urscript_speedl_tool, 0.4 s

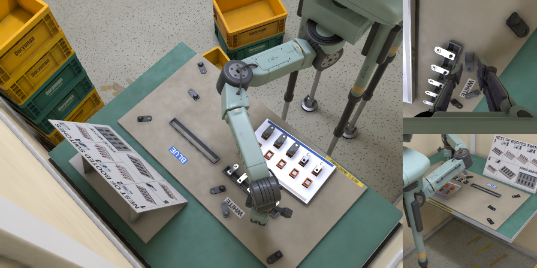R 80 1319 351, 0 100 1, -37 1 -93, 31. Base. Camera 1376, -7 90 44, 100 8 0

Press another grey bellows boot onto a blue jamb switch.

speedl(in_tool([0.000, 0.002, 0.021, 0.00, 0.00, 0.00]), a=5)
rq_move(188)
set_base([0.000, 0.000, 0.000])
